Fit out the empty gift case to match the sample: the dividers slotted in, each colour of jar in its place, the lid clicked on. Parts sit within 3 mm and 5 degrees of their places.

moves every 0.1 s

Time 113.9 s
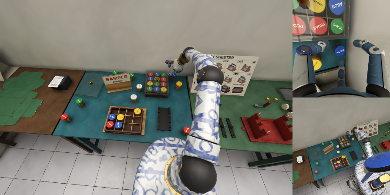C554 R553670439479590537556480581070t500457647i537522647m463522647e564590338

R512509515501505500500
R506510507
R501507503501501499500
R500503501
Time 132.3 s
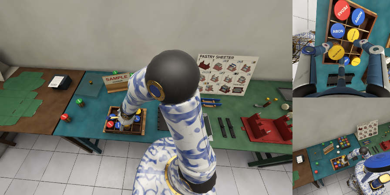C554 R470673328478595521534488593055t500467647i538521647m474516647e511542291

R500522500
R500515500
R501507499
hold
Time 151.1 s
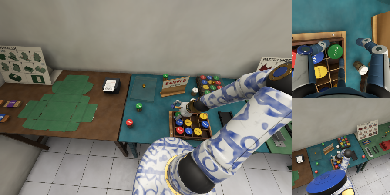C554 R554679348479592533558484580074t500457647i544525647m465521647e581549295

R498487500i498499500
R493481499500498500500i496498500m499500500
R480480496499494499500i496498500
R466483494499491499500i496497500
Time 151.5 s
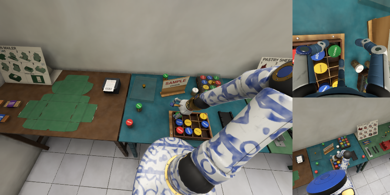C554 R549672348479592532555484582073t500457647i541524647m463522647e575543291

R454487494499488499500i496498500
R449491493499485499500
R448495492499485499500i498499500
R448497492499485499500
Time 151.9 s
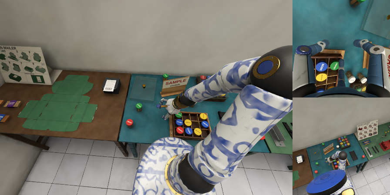C554 R529668344475593526537484592071t500457647i538522647m463522647e562539292

R447499492499485499500
R448500492500485499500
R448501492500485499500
R448502492499485499500
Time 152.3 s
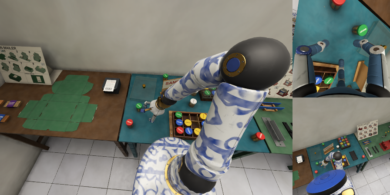C554 R506668340472594519515484598070t500457647i537522647m463522647e548538297

R447503492499485499500
R448504492500485499500
R451505492500486499500
R455506492500487499500
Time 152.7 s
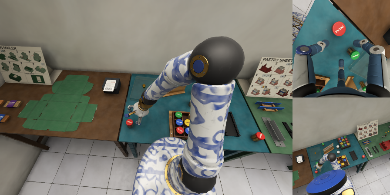C554 R484670337471595512493485599070t500457647i537522647m463522647e533541301

R462507493500489499500
R470507495500492500500
R479507497500495500500
R487506498
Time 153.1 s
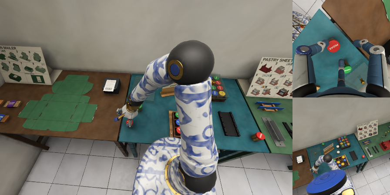C554 R471673334471595508480486597070t500457647i537522647m463522647e524544304

R494504499
R499501499
hold
hold
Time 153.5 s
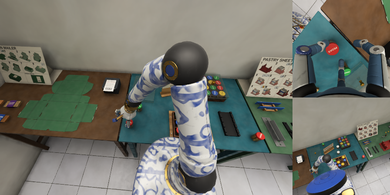C554 R469674334471595508480485597070t500457647i537522647m463522647e522545305

R500500500500499500500
hold
hold
R503506498
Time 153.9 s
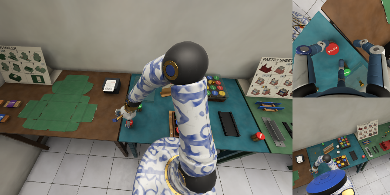C554 R469674334471595508479485597070t500457647i537522647m463522647e522545305

R505513497501500501500
R504516498
R502515499
R501513499
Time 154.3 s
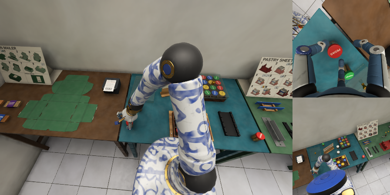C554 R470680333470595509479484597070t500457647i537522647m463522647e521548309

R500510500
R500505500
hold
hold
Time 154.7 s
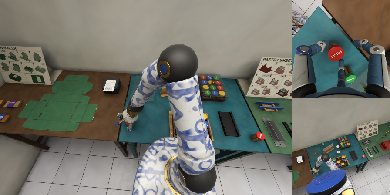C554 R471683333470595509479484597070t500457647i537522647m463522647e520550311

Rt500510500m507496500
Rm506496500
Rt500510500m506496500
Rm506496500
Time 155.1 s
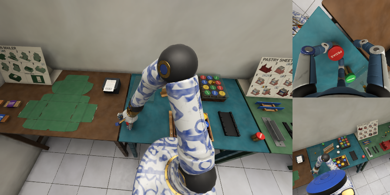C554 R471683333470595509479484597059t500467647i537522647m469518647e520550311

Rm506496500
Rm506496500
Rm507496499
Rt500503499m507495499
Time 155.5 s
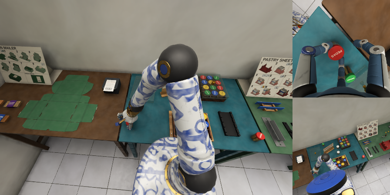C554 R471683333470595509479484597056t500466647i537522647m473517647e520550311

Rt500504499m507494498
Rt500505498m507492497
Rt500507498m507491497
Rt500508498m506490497
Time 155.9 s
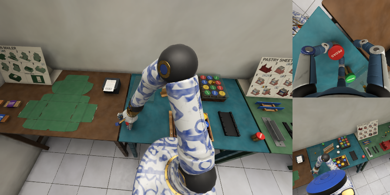C554 R471683333470595509479484597055t500467647i537522647m475516647e520550311

R500498500
R502490500
R507480500500498500500
R519475502500493500500
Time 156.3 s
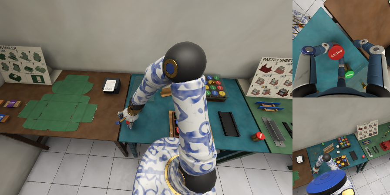C554 R473677333470595508477484596055t500467647i537522647m474516647e523547308

R533474504500489500500
R543477505500487500500
R549481505500485500500e557494493
R551486506499484500500
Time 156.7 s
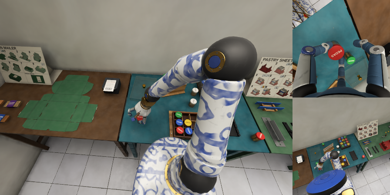C554 R491668335469595502458484589055t500467647i537522647m474516647e544542305

R553488506499484500500
R553490506500484500500
R553492505500484499500
R553494505500484499500
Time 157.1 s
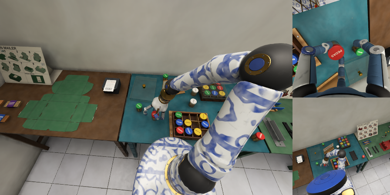C554 R514664337469595494437484576055t500467647i537522647m474516647e564543299

R553495505500484499500
R553495505500484499500
R553496505499484499500
R554498505499484499500
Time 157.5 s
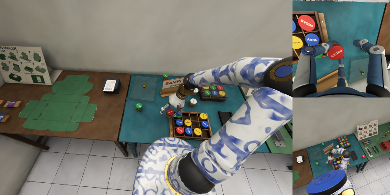C554 R537662339471595487421484559055t500467647i537522647m474516647e577545294

R553499505500484499500
R550500505500484499500
R546501504500486499500
R539502504499489499500e518512498
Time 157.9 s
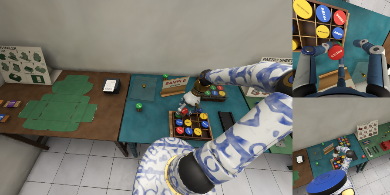C554 R558662341475595481410484540055t500467647i537522647m474516647e586550292

R532503503499492499500
R522505502500495499500
R514505501
R507503501500499499500
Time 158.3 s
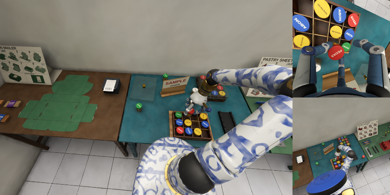C554 R566663341476595479407484534055t500467647i537522647m474516647e591554292

hold
hold
hold
hold
R496502502499500499500
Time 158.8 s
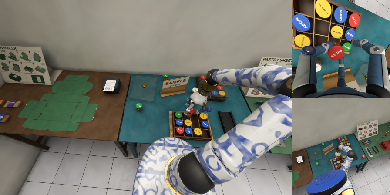C554 R566664342477595479407485534055t500467647i537522647m474516647e591554292

R493506503498500498500
R495515503
R499523501
R500527500
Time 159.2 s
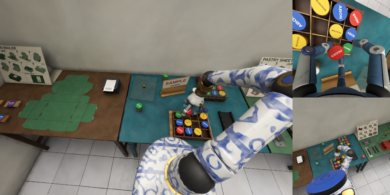C554 R565670343478595477407487534055t500467647i537522647m474516647e592557297

R500527500
R500522500
R500515500
R500507500
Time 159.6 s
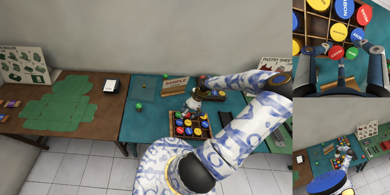C554 R565680343478595477407487534055t500467647i537522647m474516647e594563302

hold
hold
hold
R500500500
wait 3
R500501499
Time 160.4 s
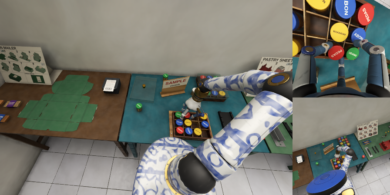C554 R565680343478595477407487534055t500467647i537522647m474516647e594563302

R500503499
hold
hold
hold
Rt500501500m501499500
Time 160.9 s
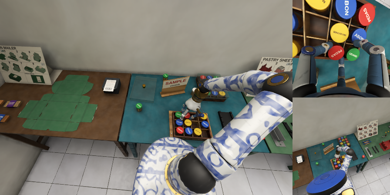C554 R565681342478595477407487534055t500467647i537522647m474516647e594563302

Rt500499500m501500500
Ri501501500m499500500
Rt500499500i502501500m499500500
R500499500t500498500i503502500m498500500
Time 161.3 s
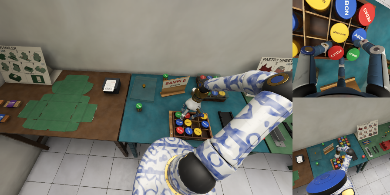C554 R565681342478595477407487534058t500465647i538522647m473517648e594563302

R500498500t500497500i503502500m497501500
R500497500t500492499i506503500m490505499
R500497500i504502500
R500496500i501501500
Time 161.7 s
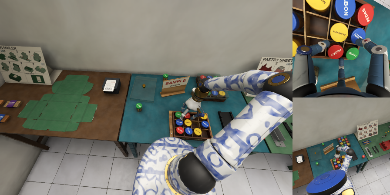C554 R565680342478595477407487534073t500457646i543525647m465521647e594563302

R500493500t500499500i498499500
R500485499i497498500m499500500
R500476501i496497500
R498467508500504500500i496497500
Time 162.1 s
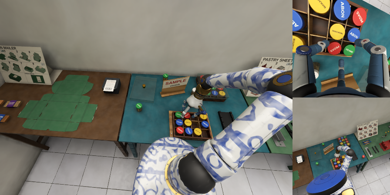C554 R565672343479595478407487535072t500457646i540523647m463522647e592559299

R496463516499508501500
R494466522499513501500i498499500
R493473528499517502500e496497502
R492478531500518502500e497502506
